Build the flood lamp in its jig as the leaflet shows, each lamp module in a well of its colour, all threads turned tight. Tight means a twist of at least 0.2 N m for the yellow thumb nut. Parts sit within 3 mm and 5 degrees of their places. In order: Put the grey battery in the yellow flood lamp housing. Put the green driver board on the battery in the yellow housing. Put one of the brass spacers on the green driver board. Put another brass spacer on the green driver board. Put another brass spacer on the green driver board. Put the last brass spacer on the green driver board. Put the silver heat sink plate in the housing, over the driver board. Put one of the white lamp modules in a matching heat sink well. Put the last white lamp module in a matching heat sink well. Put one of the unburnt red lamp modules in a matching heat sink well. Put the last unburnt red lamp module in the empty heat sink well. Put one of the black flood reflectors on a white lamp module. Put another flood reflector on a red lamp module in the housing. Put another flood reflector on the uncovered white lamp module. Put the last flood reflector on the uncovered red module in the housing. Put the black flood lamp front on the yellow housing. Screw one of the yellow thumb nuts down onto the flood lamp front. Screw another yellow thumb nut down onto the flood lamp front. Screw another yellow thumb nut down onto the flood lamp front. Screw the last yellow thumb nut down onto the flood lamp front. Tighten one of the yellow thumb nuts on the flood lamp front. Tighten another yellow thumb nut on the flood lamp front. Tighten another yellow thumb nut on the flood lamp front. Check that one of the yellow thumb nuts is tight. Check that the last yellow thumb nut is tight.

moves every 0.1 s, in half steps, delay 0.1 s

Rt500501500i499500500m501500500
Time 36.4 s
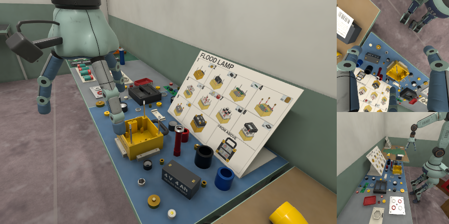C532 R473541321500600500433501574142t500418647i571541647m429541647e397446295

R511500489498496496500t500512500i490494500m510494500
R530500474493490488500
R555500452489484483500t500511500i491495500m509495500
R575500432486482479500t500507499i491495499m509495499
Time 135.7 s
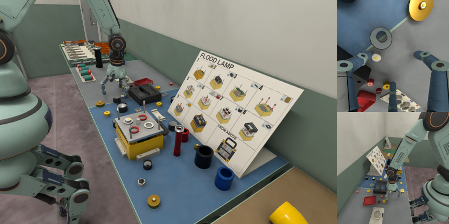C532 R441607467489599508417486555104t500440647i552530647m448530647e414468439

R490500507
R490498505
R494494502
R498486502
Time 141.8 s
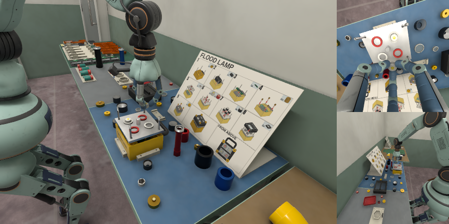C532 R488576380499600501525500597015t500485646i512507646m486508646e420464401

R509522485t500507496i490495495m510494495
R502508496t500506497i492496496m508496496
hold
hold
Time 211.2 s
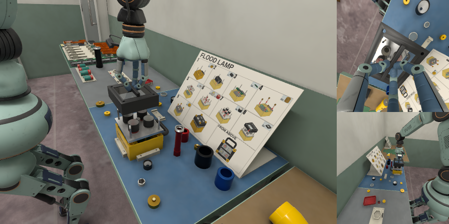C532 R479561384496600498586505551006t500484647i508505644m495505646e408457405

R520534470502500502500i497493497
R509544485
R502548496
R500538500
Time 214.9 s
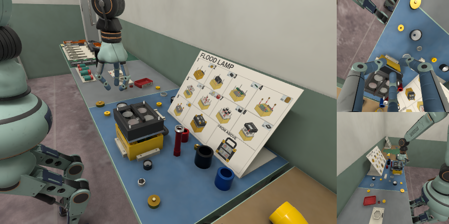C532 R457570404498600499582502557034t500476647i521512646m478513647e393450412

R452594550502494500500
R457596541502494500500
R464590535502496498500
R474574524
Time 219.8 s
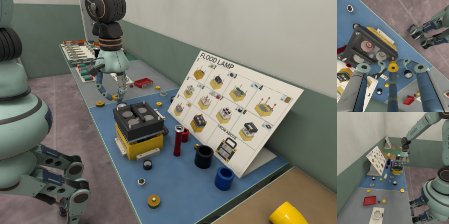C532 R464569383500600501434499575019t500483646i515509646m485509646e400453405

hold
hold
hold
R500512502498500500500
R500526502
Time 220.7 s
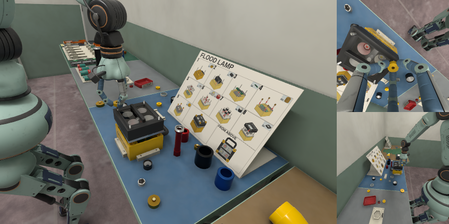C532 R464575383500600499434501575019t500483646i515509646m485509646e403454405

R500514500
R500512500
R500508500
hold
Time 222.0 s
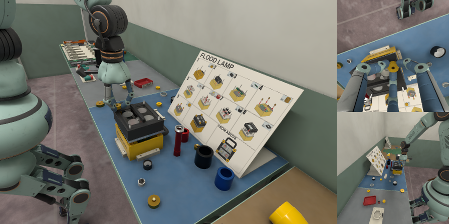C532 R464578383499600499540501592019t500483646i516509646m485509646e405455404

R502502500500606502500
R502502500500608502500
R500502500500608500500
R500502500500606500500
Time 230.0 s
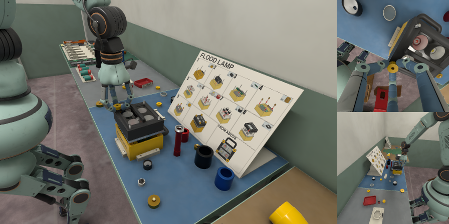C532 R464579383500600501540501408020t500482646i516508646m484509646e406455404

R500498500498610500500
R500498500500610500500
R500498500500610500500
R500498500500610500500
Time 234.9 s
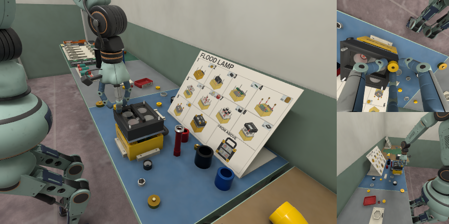C532 R464578383500600500451500587030t500477647i520511647m480512647e405455404

R500500500500436498500
R500500500500478500500
hold
R500500500500500500500
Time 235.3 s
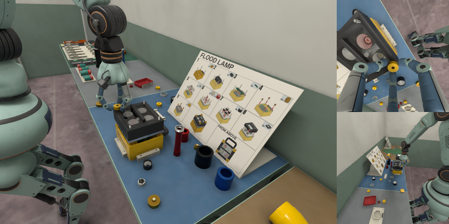C532 R464578383500600500416500554030t500477647i520511647m480512647e405455404

R500500500
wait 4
R500502500
hold
hold
hold
R500500500500506500500t500506500i495498500m505497500
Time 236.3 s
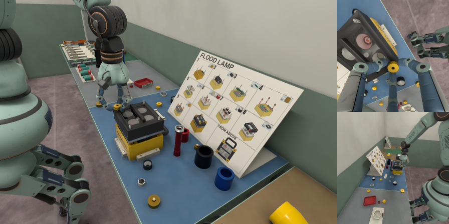C532 R464578383500600500416500554030t500477647i520511647m480512647e405455404

R500500500500518500500
R500502500500554500500t500506500i495497500m506497500
R500502500500590500500t500503499i496498498m504498498
R500500500500606502500t500506497i492496496m508495496
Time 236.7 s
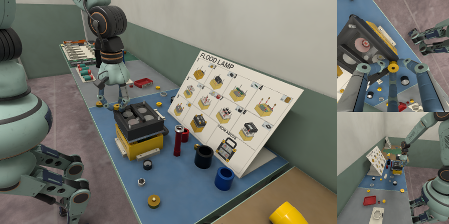C532 R464579383500600500429500570022t500482647i517510647m484510648e405455404

R500500500500610502500t500508496i488494494m510493494
R500500500500610500500t500508496i489495495
R500500500500610500500t500509496i488494494m510493494
R500500500500612500500i487494494m511493494
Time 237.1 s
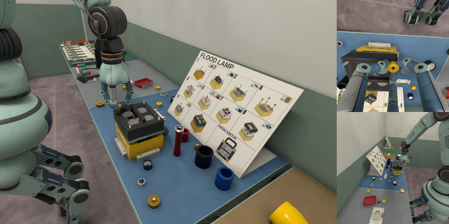C532 R464579383500600500502500600020t500483647i516509647m485509647e405455404

R500500502500612502500
R500500502500608502500
R502500500500610500500t500509495
R502498500500612500500
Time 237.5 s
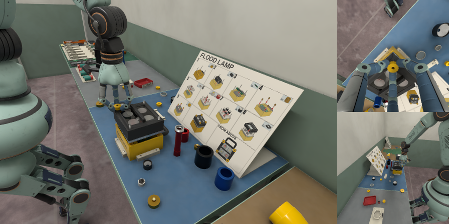C532 R464579383500600500575500566020t500483647i516509646m485509646e406455404

R500498500500610500500
R500500500500610500500
R502498500500610500500
R502498500500612502500
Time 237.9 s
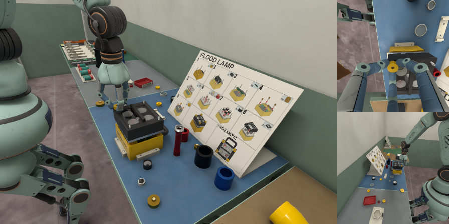C532 R464579383500600500599500489020t500482646i516508646m485508646e405455404

R502500500500608502500
R500498500500608500500
R500498500500612500500
R500500500500610500500
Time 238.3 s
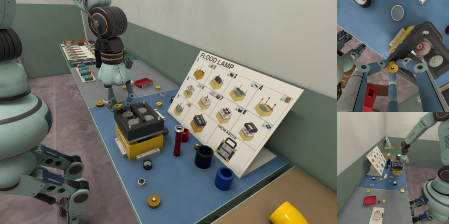C532 R464579383500600500558500418020t500482646i515508646m484508646e406455404

R502498500500610500500
R502498500500610500500
R500498500500612502500
R500498500500608502500
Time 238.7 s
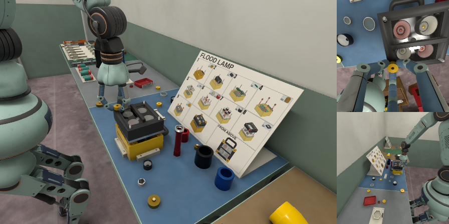C532 R464579383500600500478500402020t500482646i515509646m484508646e406455404

R502498500498610500500
R500498500498610500500
R500498500500610500500
R500498500500610500500
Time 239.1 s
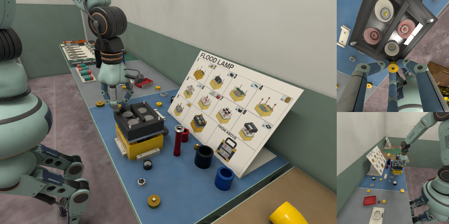C532 R464579383500600500413500450020t500482646i515509646m484509646e406455404

R500498500500604500500
R500498500500566500500
hold
Rt500508497i491494495m509494495
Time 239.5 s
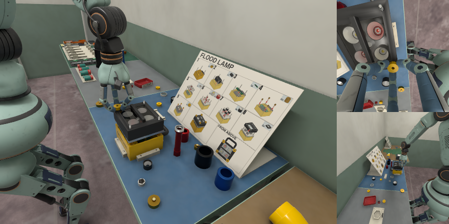C532 R464579383500600500401500517020t500483646i515509646m484509646e405455404

R500498500500500500500t500506498i493495496m507495496
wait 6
R500496500500494500500t500503499i496498498m504497498
R500496500500482500500t500501500i499500500m501500500
R502498500500446500500t500498500i502501500m498501500
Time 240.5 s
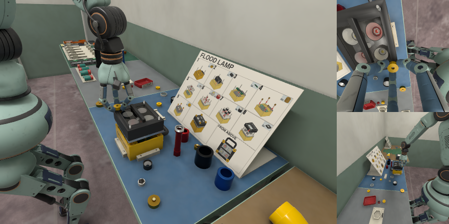C532 R464579383500600500401500516021t500482647i516509646m484508646e405455404

R500498500500410500500t500496500i504502500m497502500
R500498500500394500500
R500500500500390500500
R500500500500390500500m499501500
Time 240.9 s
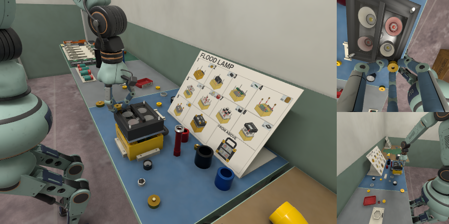C532 R464578383500600500409500459027t500479647i519511647m481510647e405455404

R500500500502390500500t500499500
R500500500502390500500m500501500
R500500500500390498500
R500500500500390498500
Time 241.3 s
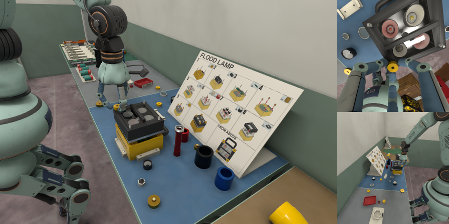C532 R464578383500600500469500405030t500477647i520511647m480511647e405455404

R500500500500390500500
R500500500500390500500
R500500500500390500500
R500500500500392500500
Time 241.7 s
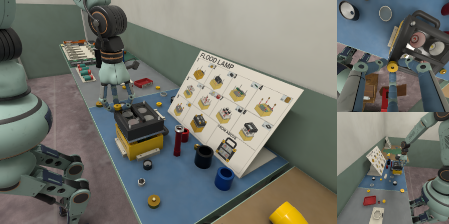C532 R464578383500600500550500413030t500477647i520511647m480511647e405455404

R500500500502390500500
R500500500502390500500
R500500500500390498500
R500500500500390498500
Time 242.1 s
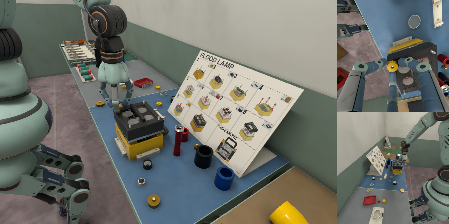C532 R464578383500600500598500479030t500477647i520511647m480511647e405455404

R500500500500390500500
R500500500500390500500
R500500500500390500500
R500500500500392500500
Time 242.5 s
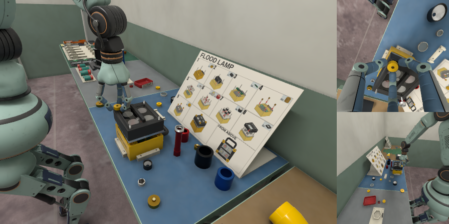C532 R464578383500600500581500558030t500477647i520511647m480511647e405455404

R500500500500390498500
R500500500500388498500
R500500500500390500500
R500500500500390500500
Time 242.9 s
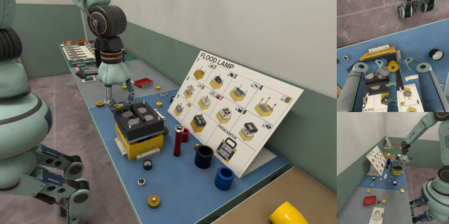C532 R464578383500600500512500599030t500477647i520511647m480511647e405455404

R500500500500390500500
R500500500500390498500
R500500500500398498500
R500500500500436500500
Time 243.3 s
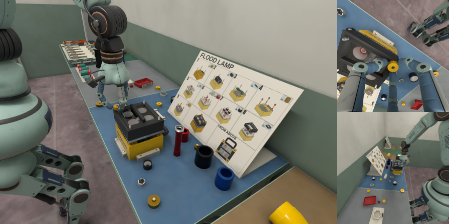C532 R464578383500600500435500576030t500477647i520511647m480511647e405455404

R500500500500476500500
hold
hold
R500500500500506500500t500506500i496497500m505498500
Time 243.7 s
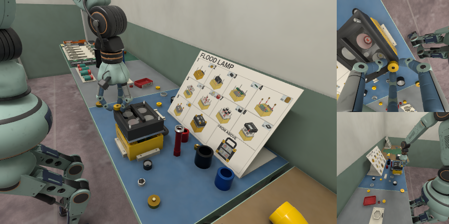C532 R464578383500600500416500554030t500477647i520511647m480511647e405455404

R500500500500518500500
R500500500500556500500t500506500i495497500m505497500
R500500500500592500500t500502499i498499499m502498499
R500500500500606502500t500505497i493497496m506495496
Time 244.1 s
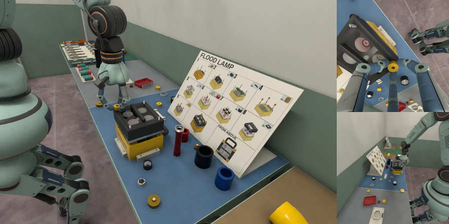C532 R464578383500600500428500570022t500482647i517509647m484510647e405455404

R500500500500610502500t500509496i488495494m510493494
R500500500500612500500t500510496i488494494m511492494
R500500500500610500500t500509496
R500498500500610502500
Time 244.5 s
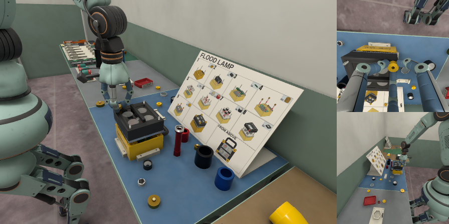C532 R464578383500600500502500600020t500483646i516509646m485509646e405455404

R500498502500612502500i488495494
R502500502500612500500
R500498500500610500500
R500498500500610500500
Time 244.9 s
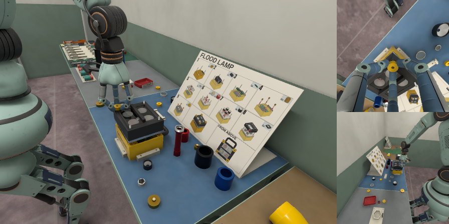C532 R464579383500600500575500566020t500482647i516508646m485508646e405455404

R502500500500610500500
R502498500500610500500
R502498500500610502500
R502498500500610502500
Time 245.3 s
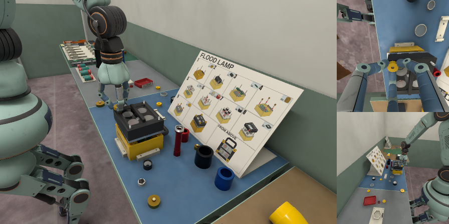C532 R464578383500600500599500488020t500482647i516508646m485508646e405455404

R500498500500612500500
R500498500500610500500
R502498500500610500500t500510495i490495495m511494494
R502498500500612500500
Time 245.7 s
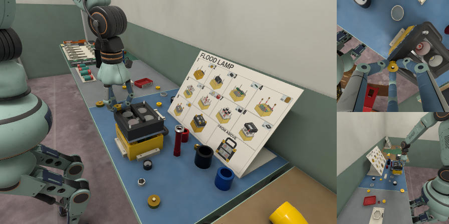C532 R464578383500600500558500419020t500482646i515508646m484508646e405455404

R500498500500612500500
R500498500500610500500
R502498500498610500500
R502498500498610500500
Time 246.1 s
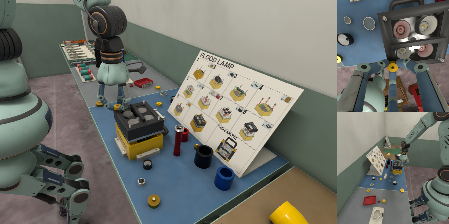C532 R464579383500600501478501402020t500483646i515509646m485509646e405455404

R500498500500610500500
R500498500500612500500
R500498500500612502500
R500498500500610500500
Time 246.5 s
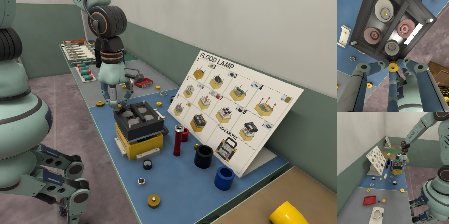C532 R464579383500600500413500451020t500483646i515509646m484509646e405455404

R500498500500604500500
R500498500500564500500
R500498500500524500500
hold
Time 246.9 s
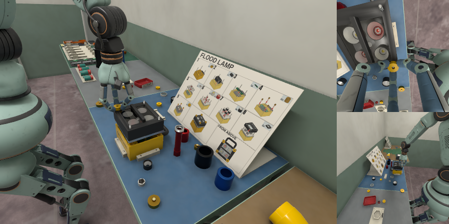C532 R464579383500600500401500517020t500483646i516509646m485509646e405455404

hold
R500498500500494500500t500506497i492495496m509494495
R500498500500480500500t500502499i497498499m503498499
R500498500500446500500t500499500i501500500m499501500
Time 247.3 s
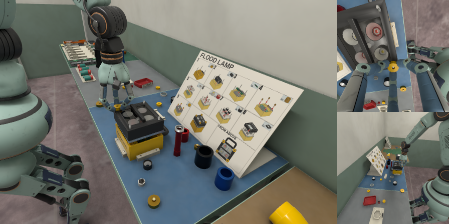C532 R464579383500600500402500517020t500483646i516509646m485509646e405455404

R500498500500410500500t500497500i503501500m497502500
R500498500500392500500t500497500i503501500
R500498500500390500500
R500500500500390498500m499501500
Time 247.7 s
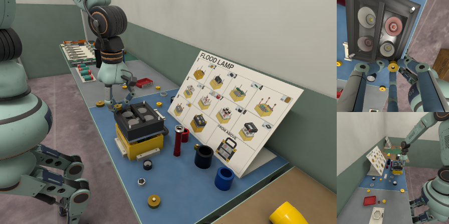C532 R464578383500600500408500460025t500480646i518510646m482510646e405455404

R500500500500390498500t500499500
R500500500500388500500t500498500i501501500m499501500
R500500500500388500500
R500500500500390500500
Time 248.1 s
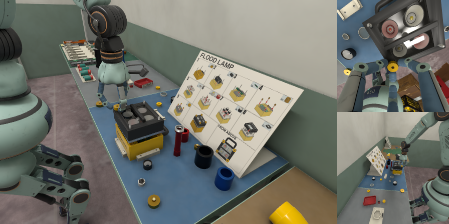C532 R464578383500600500469500405028t500478646i519511646m481511646e405455404

R500500500500390500500
R500500500502390500500
R500500500502390500500
R500500500500388500500
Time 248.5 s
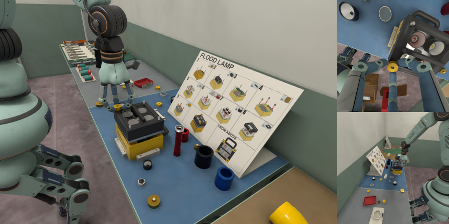C532 R464578383500600500549500413030t500477646i520511646m480512646e405455404

R500500500500390500500
R500500500500390498500
R500500500500390498500
R500500500500390500500
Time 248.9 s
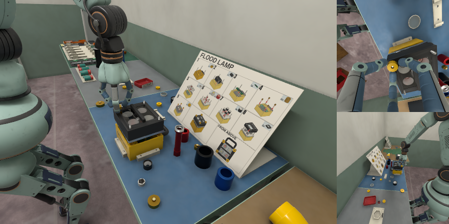C532 R464578383500600500598500478030t500477646i520511646m480512646e405455404

R500500500500390500500
R500500500500390500500
R500500500500390500500
R500500500500390500500
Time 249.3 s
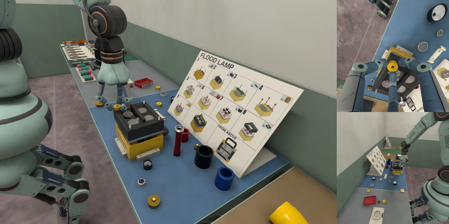C532 R464578383500600500581500558030t500477646i520511646m480512646e405455404

R500500500500390500500
R500500500500390498500
R500500500500390498500
R500500500500390500500
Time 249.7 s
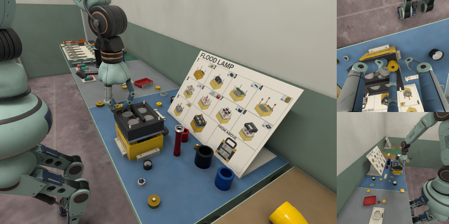C532 R464578383500600500512500599030t500477646i520511646m480512646e405455404

R500500500500392500500
R500500500500390500500
R500500500500396500500
R500500500500434500500
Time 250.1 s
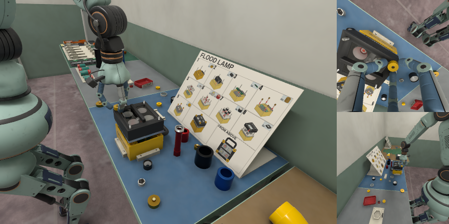C532 R464578383500600500435500576030t500477646i520511646m480512646e405455404

hold
hold
hold
R500500500500506500500t500504500i496498500m504498500
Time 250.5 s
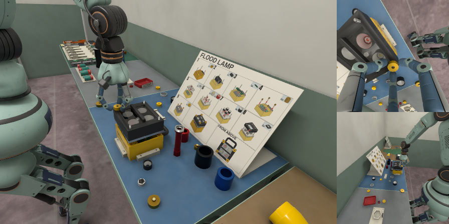C532 R464578383500600500416500554030t500477646i520511646m480512646e405455404

R500500500500518500500
R500502500500554500500t500504500m504498500
R500502500500590500500t500504500i496498500m504498500
R500500500500606500500t500502499i496498498m503497498
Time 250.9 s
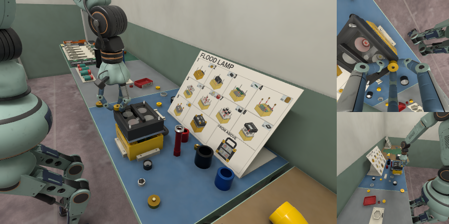C532 R464578383500600500428500569024t500480646i517510647m483510647e405455404

R500500500500608500500t500505498i492495496m507495496
R500500500500608500500t500508495i488494493m511492493
R500500500500610500500t500508496m510493494
R500498500500610502500
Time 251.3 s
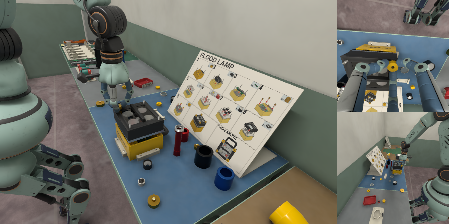C532 R464579383500600500500500600020t500482646i516508646m485510646e405455404

R500498500500610502500i489495495
R500498500500608500500
R500498500500610500500
R500498500500608500500
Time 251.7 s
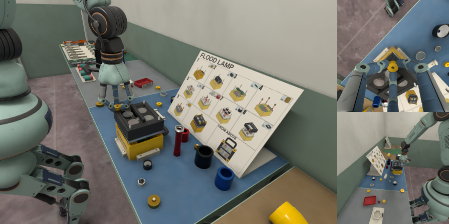C532 R464579383500600500574500567020t500482646i516508646m485509645e405455404

R500498500500608500500
R500498500500610500500
R500498500500608502500
R500498500500608502500
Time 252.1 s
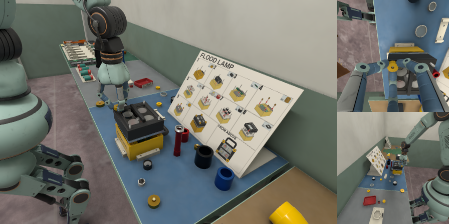C532 R464579383500600500600500491020t500482646i516508646m485509645e405455404

R500498500500610500500
R500498502500610500500
R500498502500600500500
R500498500500564500500
